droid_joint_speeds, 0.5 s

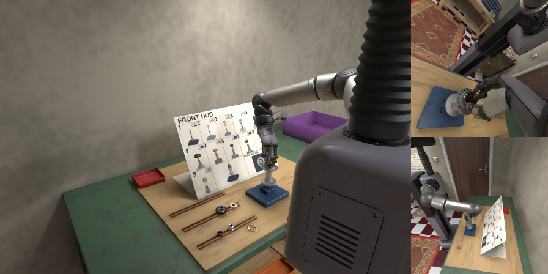R joints 125 63 33 79 -44 -96 -138, 397 -356 153, 0 -1 -100, -75 66 -1, 22, tips 15 22 104, 21 57 105, 6 55 104, -8 35 48. Torso joints 842. Base. Camera -14 343 549, 67 -65 -37, -70 -72 -1

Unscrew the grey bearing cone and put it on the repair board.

[0.62, 1.03, 0.05, 0.60, -0.65, 0.63, 2.01, 0.67, -0.002, -0.001, 0.000, -0.001, -0.002, 0.001, 0.000, 0.000, 0.000, 0.000, -0.002, 0.009, 0.000, 0.000, 0.000, 0.000]
